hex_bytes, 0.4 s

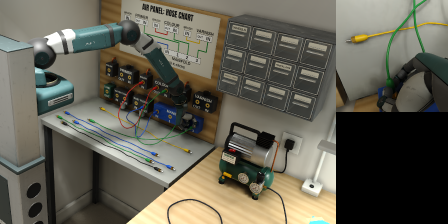R 210 817 1547, 84 54 8, -55 82 17, 0, tips 25 38 105, 18 58 108, 7 45 63. Camera 897, 4 43 90, 100 -10 0

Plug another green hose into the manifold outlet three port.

84A8397D1801802802FFF80C7E081B7F981D81E800800800
